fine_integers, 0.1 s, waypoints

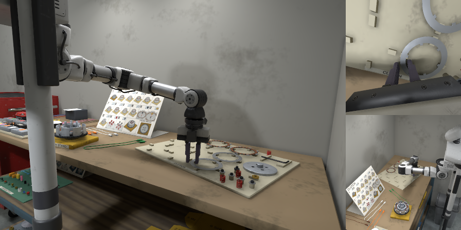R 553 -340 26, 0 0 -100, 15 -99 0, 23. Base. Camera -174 -592 299, 90 42 -14, 43 -90 4
55308,-33973,2569,31308,2284,71,2281,0,0,0

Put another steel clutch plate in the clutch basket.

55296,-33962,2613,31407,2259,-23,681,-20,12,1
